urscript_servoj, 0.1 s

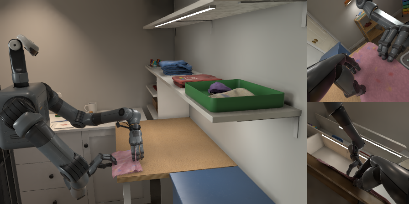R joints 42 21 -111 82 -70 -99 129, 427 70 839, 92 23 -30, 30 7 95, 0, tips 16 37 124, 24 50 125, 6 52 126, -13 49 122. L joints 32 34 -32 98 74 -78 -46, 543 74 856, 0 -1 -100, -2 100 -1, 45, tips 17 -16 124, 26 -78 125, 6 -78 124, -15 -78 121. Torso joints 658. Base. Camera 399 -1322 1463, 18 96 -22, 98 -19 -4
servoj([0.7305, 0.3649, -1.9378, 1.4282, -1.2145, -1.7299, 2.2557]) # right
rq_move(255) # right
set_thumb([0.016, 0.037, 0.124]) # right
set_index([0.024, 0.050, 0.125]) # right
set_middle([0.006, 0.052, 0.126]) # right
set_ring([-0.013, 0.049, 0.122]) # right
servoj([0.5636, 0.5939, -0.5615, 1.7124, 1.2961, -1.3651, -0.8072]) # left
rq_move(135) # left
set_thumb([0.017, -0.016, 0.124]) # left
set_index([0.026, -0.078, 0.125]) # left
set_middle([0.006, -0.078, 0.124]) # left
set_ring([-0.015, -0.078, 0.121]) # left
set_torso([0.658])
set_base([0.000, 0.000, 0.0000])

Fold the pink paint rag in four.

servoj([0.7296, 0.3636, -1.9375, 1.4257, -1.2129, -1.7278, 2.2588]) # right
set_thumb([0.022, 0.070, 0.108]) # right
set_index([0.022, 0.030, 0.115]) # right
set_middle([0.006, 0.039, 0.120]) # right
set_ring([-0.013, 0.048, 0.121]) # right
servoj([0.5617, 0.5931, -0.5629, 1.7083, 1.2952, -1.3625, -0.8126]) # left
rq_move(134) # left
set_ring([-0.016, -0.078, 0.121]) # left
set_base([0.000, 0.000, 0.0001])
